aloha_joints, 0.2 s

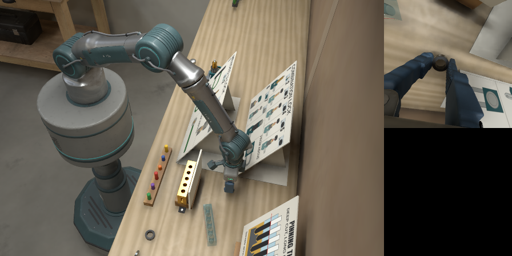R joints 69 59 84 8 39 -27, 272 -577 46, 7 6 -100, 75 66 9, 32. Torso joints 304. Base. Camera -266 -1049 1200, 39 51 -77, 78 -62 -1
[1.209, 1.022, 1.461, 0.139, 0.686, -0.471, 0.36, 0.304, 0.000, 0.000, 0.000]

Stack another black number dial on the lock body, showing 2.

[1.210, 0.931, 1.483, 0.128, 0.757, -0.462, 0.23, 0.304, 0.000, 0.000, 0.000]
